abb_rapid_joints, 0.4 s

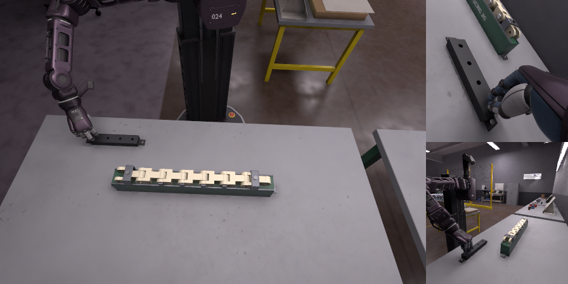R joints 99 103 -130 83 127 -31 -56, 319 -543 42, 0 1 -100, 98 18 0, 0, tips 13 33 104, 20 43 105, 5 48 105, -8 34 51, -18 34 46. Torso joints 719. Base. Camera 866 -295 739, -49 18 -86, 30 95 3
MoveAbsJ [99.2,103.1,-129.8,83.1,127.4,-31.1,-56.3], vmax, fine, tool0;
g_MoveTo 0.0;
Set_thumb [12.6,32.6,103.9];
Set_index [19.8,42.8,105.3];
Set_middle [4.8,47.6,105.4];
Set_ring [-8.5,34.2,51.4];
Set_little [-17.8,33.8,46.3];
Set_torso [719.5];
Set_base [0.0,0.0,0.0];

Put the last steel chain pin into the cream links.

MoveAbsJ [94.5,104.9,-120.0,87.1,118.8,-35.2,-48.8], vmax, fine, tool0;
g_MoveTo 0.4;
Set_thumb [12.6,37.1,103.3];
Set_index [20.2,42.0,105.5];
Set_middle [5.2,45.6,104.6];
Set_ring [-8.6,34.3,51.7];
Set_little [-17.5,33.9,46.3];
Set_base [0.0,0.3,0.0];
